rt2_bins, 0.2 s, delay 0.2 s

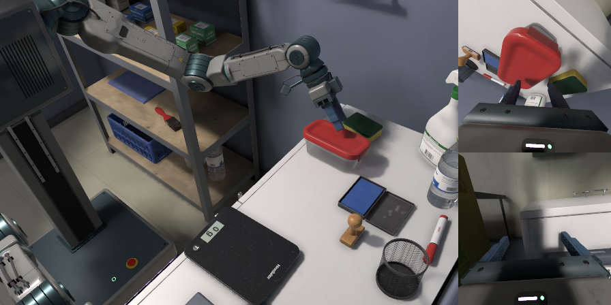R 724 -239 34, 0 0 -100, 0 100 0, 110. L 767 548 93, 60 -2 -80, -38 88 -30, 57. Camera 1151 -204 796, -54 48 -69, 73 67 -11

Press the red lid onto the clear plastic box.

0 128 128 128 128 128 128 0 128 122 128 128 128 128 123
